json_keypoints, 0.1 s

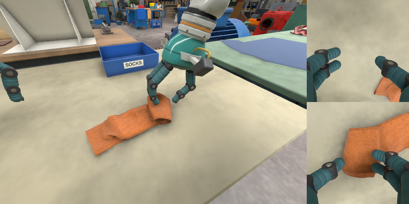R 365 -175 55, 7 25 -96, 24 93 26, 43, tips 0 -30 145, 12 30 146, -12 30 146. L 458 165 100, 0 0 -100, 44 -90 0, 54, tips 0 36 145, 12 -35 147, -12 -35 147. Base. Head -28 42. Camera 182 -39 243, 66 -35 -67, -47 -88 0
{"right": {"points": [356.6, -205.7, 171.0, 357.2, -204.5, 47.0, 372.3, -146.0, 63.5], "thumb": [0.0, -29.8, 144.7], "index": [11.5, 29.9, 146.0], "middle": [-11.5, 29.8, 146.0]}, "left": {"points": [458.5, 164.8, 220.2, 474.6, 131.8, 100.1, 441.8, 198.6, 100.4], "thumb": [0.0, 36.4, 145.3], "index": [11.5, -35.0, 146.6], "middle": [-11.5, -35.2, 146.7]}, "base": [0.0, 0.0, 0.000], "head": [-0.488, 0.734]}

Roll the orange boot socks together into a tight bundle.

{"right": {"points": [352.9, -207.8, 156.3, 354.4, -206.1, 31.8, 372.3, -145.0, 50.5], "thumb": [0.0, -32.4, 145.7], "index": [11.5, 31.2, 146.6], "middle": [-11.5, 31.1, 146.6]}, "left": {"points": [458.7, 164.8, 220.2, 474.9, 131.8, 100.1, 442.0, 198.6, 100.4], "thumb": [0.0, 36.6, 145.2], "index": [11.5, -34.7, 146.6], "middle": [-11.5, -34.9, 146.6]}, "base": [0.1, 0.0, 0.000]}
